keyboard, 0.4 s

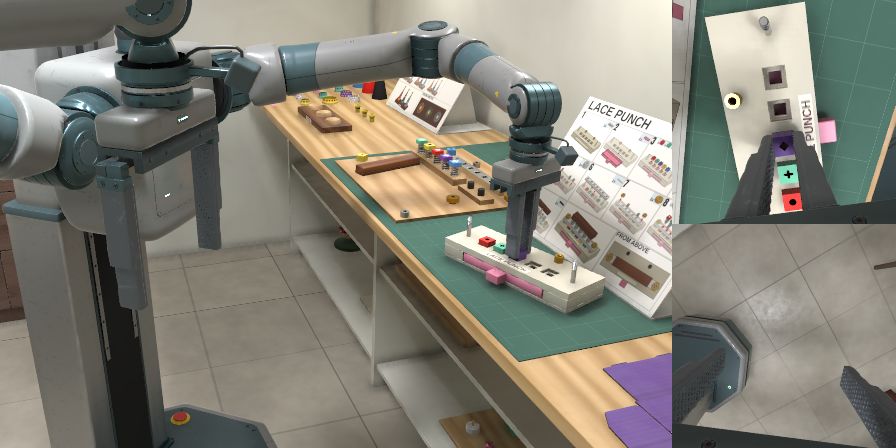R -162 311 633, 0 100 0, -35 0 -94, 128. L 325 522 1130, 0 100 0, -80 0 -60, 21. Base. Camera 1382, 0 39 92, 100 0 0

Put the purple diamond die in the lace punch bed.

L> f3 x21
